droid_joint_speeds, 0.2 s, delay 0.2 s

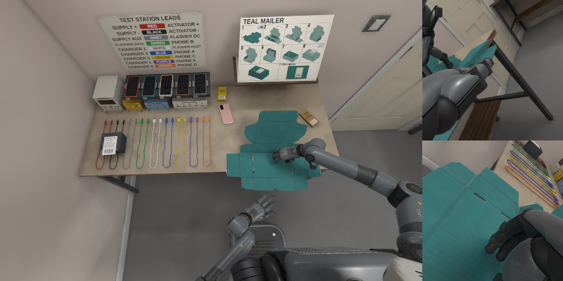R joints 45 45 -67 91 85 -43 -42, 536 -67 857, 2 0 -100, 13 99 1, 40, tips 17 19 124, 26 74 125, 6 75 124, -15 76 121. L joints -32 50 -43 131 18 -25 -10, 266 97 839, 12 -17 -98, -57 79 -21, 27, tips 58 -103 74, 33 -139 101, 6 -153 102, -22 -144 97. Torso joints 771. Base. Camera 191 300 1940, 41 2 -91, -2 -100 -3

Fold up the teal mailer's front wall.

[-0.03, -0.11, -0.01, -0.18, 0.06, 0.01, -0.17, 0.58, 0.000, 0.000, 0.000, 0.000, 0.000, 0.000, 0.000, 0.000, 0.000, 0.000, 0.000, 0.000, 0.16, -0.47, -0.19, -0.55, -0.17, 0.10, -0.09, 0.72, 0.000, 0.000, 0.000, 0.000, 0.010, 0.010, 0.000, 0.000, 0.000, 0.000, 0.000, 0.000, 0.000, 0.000, 0.000, 0.00]
